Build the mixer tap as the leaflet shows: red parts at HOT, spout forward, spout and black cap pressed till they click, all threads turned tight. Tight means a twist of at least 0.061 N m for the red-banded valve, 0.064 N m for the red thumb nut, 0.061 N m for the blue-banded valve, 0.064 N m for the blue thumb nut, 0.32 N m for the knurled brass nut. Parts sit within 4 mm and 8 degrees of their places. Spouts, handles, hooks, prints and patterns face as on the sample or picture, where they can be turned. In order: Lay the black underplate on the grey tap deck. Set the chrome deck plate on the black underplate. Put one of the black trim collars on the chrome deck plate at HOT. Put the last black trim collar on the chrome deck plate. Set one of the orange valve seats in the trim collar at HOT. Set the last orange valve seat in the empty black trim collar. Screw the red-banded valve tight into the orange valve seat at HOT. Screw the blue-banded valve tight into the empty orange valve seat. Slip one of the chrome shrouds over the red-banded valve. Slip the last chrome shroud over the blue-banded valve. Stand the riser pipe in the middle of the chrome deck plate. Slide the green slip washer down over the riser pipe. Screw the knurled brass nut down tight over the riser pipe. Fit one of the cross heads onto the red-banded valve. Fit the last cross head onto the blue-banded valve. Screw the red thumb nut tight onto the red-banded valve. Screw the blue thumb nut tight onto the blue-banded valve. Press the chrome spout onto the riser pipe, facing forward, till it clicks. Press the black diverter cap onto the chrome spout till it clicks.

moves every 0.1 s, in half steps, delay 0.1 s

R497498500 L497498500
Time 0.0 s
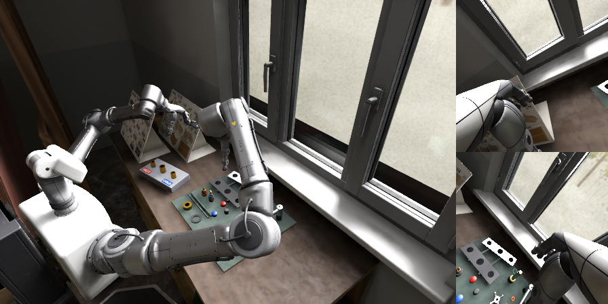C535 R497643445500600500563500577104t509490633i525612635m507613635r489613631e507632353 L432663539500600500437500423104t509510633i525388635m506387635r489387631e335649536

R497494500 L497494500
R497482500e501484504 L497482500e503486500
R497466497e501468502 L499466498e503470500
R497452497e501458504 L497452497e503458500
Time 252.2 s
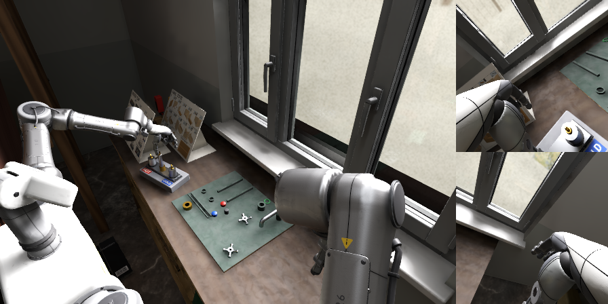C535 R548618328500600500596500527104t509490633i525612635m507613635r489613631e504608247 L424684519500600501417500444049t511496634i517408633m506453580r489457571e321610476

L592520461499520498500t502490493i500509490e580500530
L590522462499520498500t502490490i500509494e584496525
L593522463502518499500t502490492i500510497
L593522463502518499500t502490496i500504500
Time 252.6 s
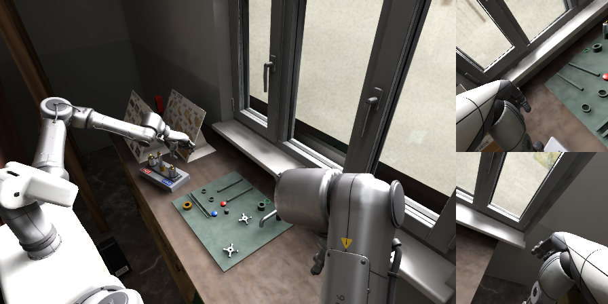C535 R548618328500600501596500527104t509490633i525612635m507613635r489613631e504608247 L442688512500600501410500455031t514484625i517419624m506453580r489457571e339610482

L590522462499518498500t502492499i501504500
L590522462499520498500i500503500
L591522463499520498500t501496500e596512508
L593522463501518497500t499505501i500503499m500500499e597512503
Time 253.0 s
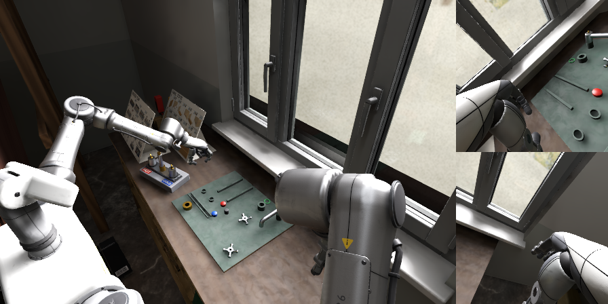C535 R548618328500600501596500527104t509490633i525612635m507613635r489613631e504608246 L462694504500600500405500469019t515475623i517425624m506453580r489457571e359612484

L593520463502518499500t500498498i501507498m500500497r500499498
L590522462500518500500t500498499i500501500m500500501r500500501
L591522463499518498500t501492498i500503499m501500500r500500499
L591522463501520497500t500498500i499497501m500500502r500500501
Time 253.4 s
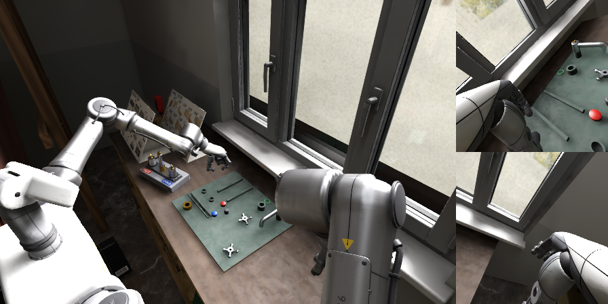C535 R548618328500600501596500527104t509490633i525612635m507613635r489613631e504608246 L483699496499600500402499483016t516473622i518428623m507453579r489457571e379616483

L591520463501520497500i500498501e595530480
L591522463502518499500e594534473
L591520463502518499500e592544470
L591522463499518498500
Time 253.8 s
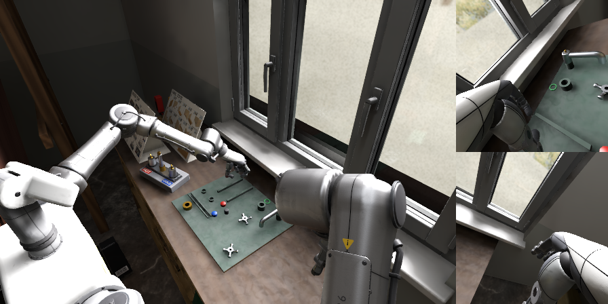C535 R548618328500600501596500527104t509490633i525612635m507613635r489613631e504608246 L504705487500600500400500497016t516472622i518426624m507453580r489456571e400623478

L589522464499518498500
L589522464502518499500
L586520466502518499500
L564522472501514497500
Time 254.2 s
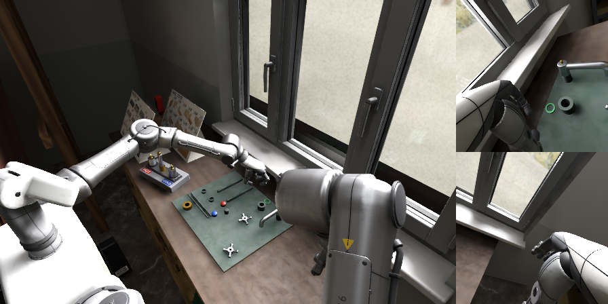C535 R548618328500600501596500527104t509490633i525612635m507613635r489613631e504608246 L525710479499600500401499512016t516472622i518426624m507453580r489456571e419638467

L537528484501508497500
L515520495
L502508499
hold
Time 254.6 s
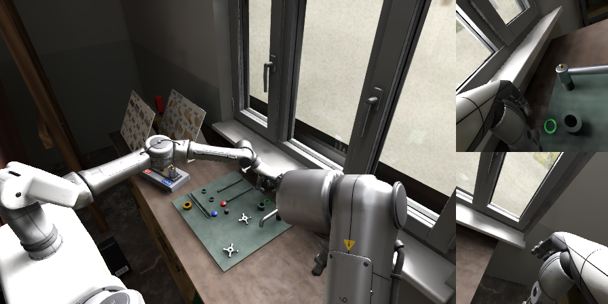C535 R548618328500600501596500527104t509490633i525612635m507613635r489613631e504608246 L533715476500600500401500517016t516472622i518426624m507453580r489456571e426645461

hold
hold
hold
hold
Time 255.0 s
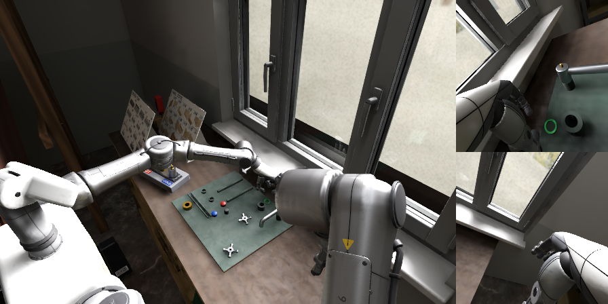C535 R548618328500600501596500527104t509490633i525612635m507613635r489613631e504608246 L533715476500600500401500517016t516472622i518426624m507453580r489456571e425645461

L493496499
hold
hold
hold
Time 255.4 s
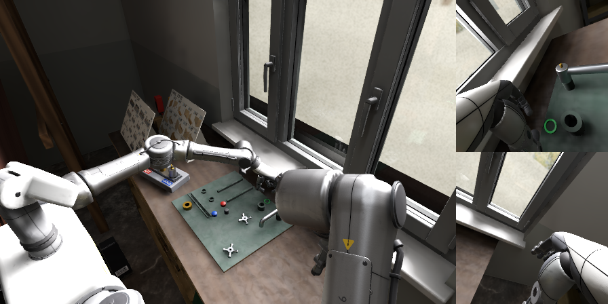C535 R548618328500600501596500527104t509490633i525612635m507613635r489613631e504608246 L533715476500600500401500517016t516472622i518426624m507453580r489456571e425644462

L493510486e505500497
L489522474
L490526476
L494528483500502500500
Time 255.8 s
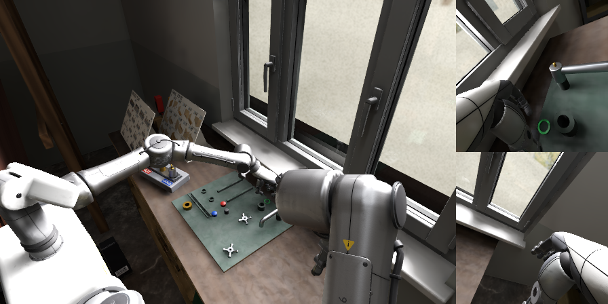C535 R548618328500600501596500527104t509490633i525612635m507613635r489613631e504608247 L532720472500600500401500517016t516472622i518426624m507453580r489456571e424644463

L495532489
L496526496500500500500
L497514499
L496504500
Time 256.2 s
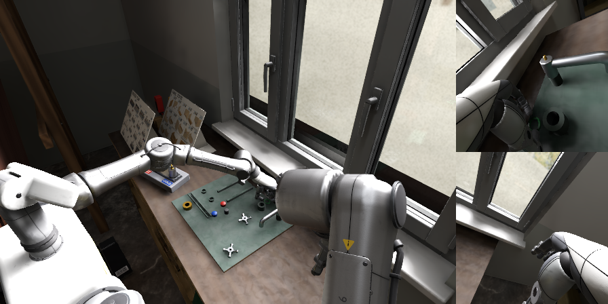C535 R548618328500600501596500527104t509490633i525612635m507613635r489613631e504608247 L532725472500600500402500518016t516472622i518426624m507453580r489456571e425648462

hold
hold
L497496499t500499501i500502500
Lt500496501i500505500
hold
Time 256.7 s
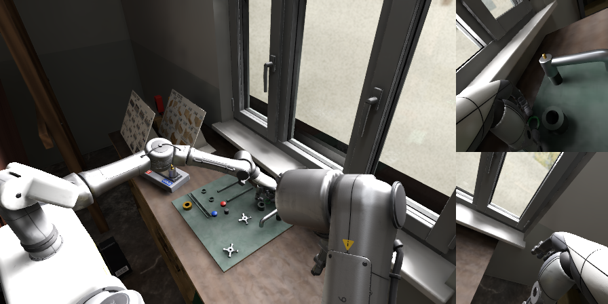C535 R548618328500600501596500527104t509490633i525612635m507613635r489613631e504608247 L532725472500600500402500518014t516471622i518428624m507453580r489456571e425648462

Lt501495500i501505500
Lt501494500i501506500
Lt500497500i500503500
Lt500496498i500503498m500500499
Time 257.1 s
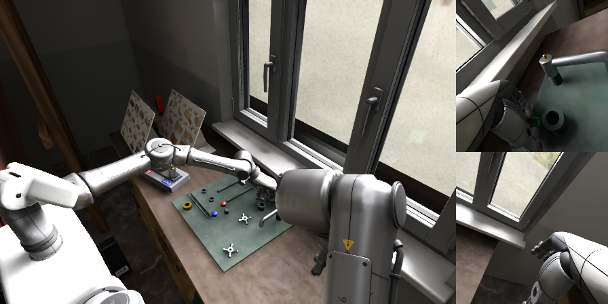C535 R548618328500600501596500527104t509490633i525612635m507613635r489613631e504608247 L532725472500600500402500518009t517468623i518431625m507453580r489456571e425648462

Lt501493497i501506496m500500497r500500497
Lt501493497m500500496
Lt501493498r500500497
Lt501493498m500500497r500500497
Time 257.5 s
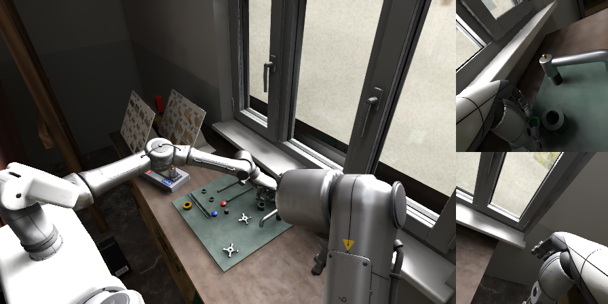C535 R548618328500600501596500527104t509490633i525612635m507613635r489613631e504608247 L532725472500600500402500518009t517468623i518431624m507453576r489456568e425648462

Lt501493498m500500497r500500497
hold
Lt501493498m500500497r500499497
hold
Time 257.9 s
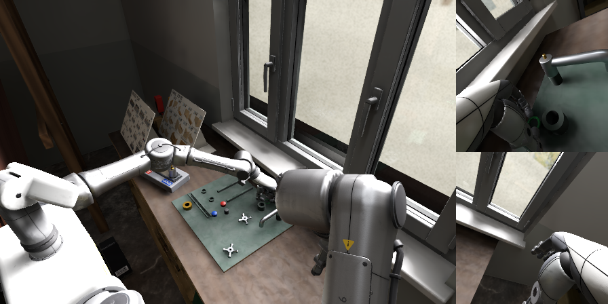C535 R548618328500600501596500527104t509490633i525612635m507613635r489613631e504608247 L532725472500600500402500518009t517468623i518431624m507453573r489456565e425648462

Lt501493498i501507498m500500497r500499497
Lt501493498m500500497r500499497
hold
Lt501493498m500499498r500499498
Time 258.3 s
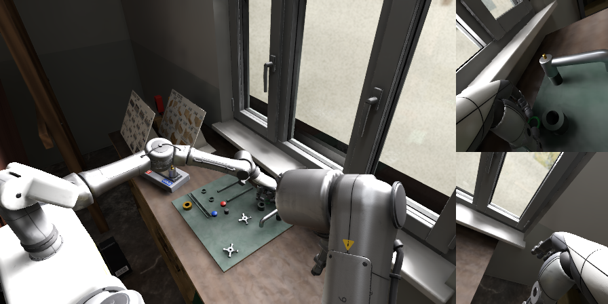C535 R548618328500600501596500527104t509490633i525612635m507613635r489613631e504608247 L532725472500600500402500518009t517467623i518431624m507453569r489454561e425648462

hold
hold
L496486500
L492474502
L475470508500496500500
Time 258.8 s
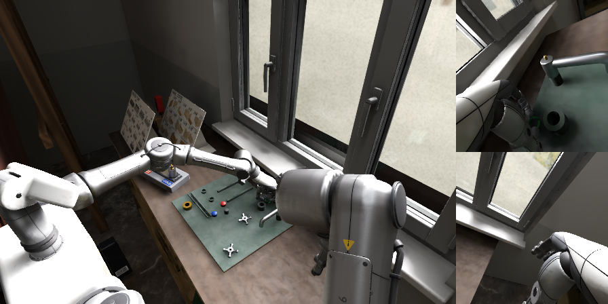C535 R548618328500600501596500527104t509490633i525612635m507613635r489613631e504608247 L531722472500600500402500517010t517467623i518431624m507452568r489454560e424646463

L451474518500490500500e462456537
L428472529500486500500e438440546
L412470535500484500500e432436547
L406470536498484501500e427436541
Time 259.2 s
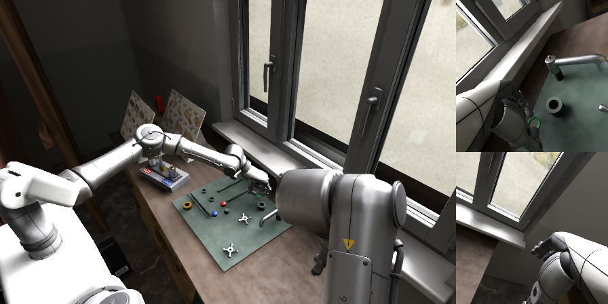C535 R548618328500600501596500527104t509490633i525612635m507613635r489613631e504608246 L518717478500600501400500508010t517467623i518431624m507452568r489454560e411633473

L406470536498484501500e426442535
L406470536500482500500e420452533
L406470536500482500500e419462529
L404470537498482501500e415472527
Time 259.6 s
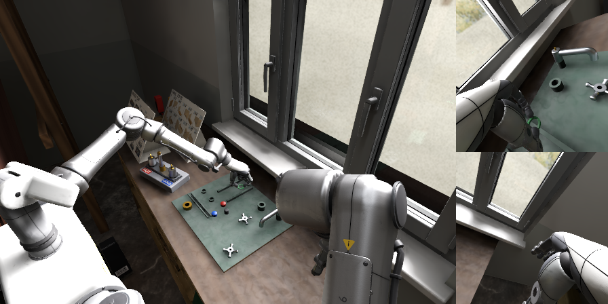C535 R548618328499600501596500527104t509490633i525612635m507613635r489613631e504608246 L498710486500600501400500495010t517467623i518431624m507452568r489454560e393621480

L405470538498482501500e415476522
L407470537498484501500
L407472537498484501500
L407470537500482500500
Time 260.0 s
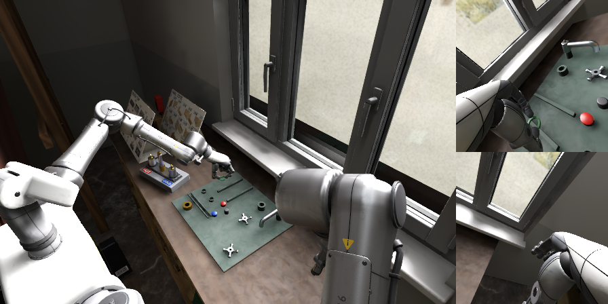C535 R548618328499600501596500527104t509490633i525612635m507613635r489613631e504608246 L477704494501600500402501482010t517467623i518431624m507452568r489454560e372616485

L407470537501482502500
L407472537499484503500e422478496
L407472537498484501500e424476491
L407470537498482501500
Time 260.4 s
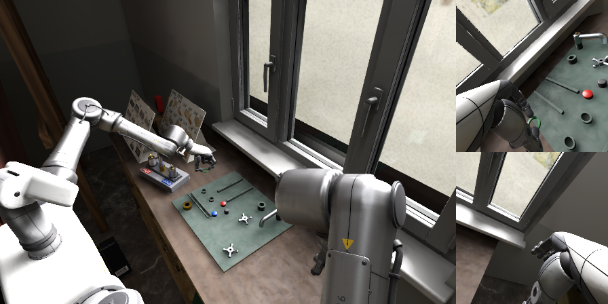C535 R548618328499600501596500527104t509490633i525612635m507613635r489613631e504608246 L457698502501600500405501469010t517467623i518431624m507452568r489454560e352612484

L407468537501482502500
L407470537501482502500
L407470537498482501500
L409470537498484501500
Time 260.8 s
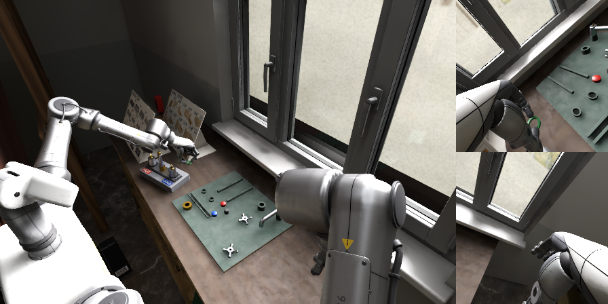C535 R548618328500600501596500527104t509490633i525612635m507613635r489613631e504608246 L437691511501600500410501456010t517467623i518431624m507452568r489454560e333610480

L409472537501484502500e433490473
L409472537501482502500
L409470537500482500500
L411470536498484501500
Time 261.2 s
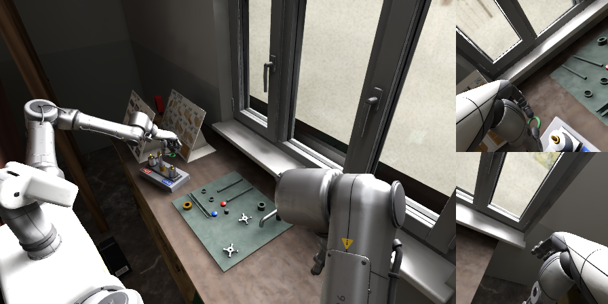C535 R548618328500600501596500527104t509490633i525612635m507613635r489613631e504608247 L417685519501600500417501445010t517467623i518431624m507452568r489454560e316609473

L418474532499486503500
L443492524501488502500
L467508514
L485510505
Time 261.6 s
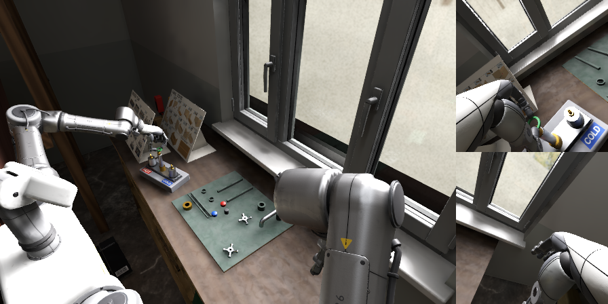C535 R547617328500600501596500527104t509490633i525612635m507613635r489613631e504608247 L404683525500600500422500438010t517467623i518431624m507452568r489454560e308611469

hold
L499498498500498500500
hold
hold
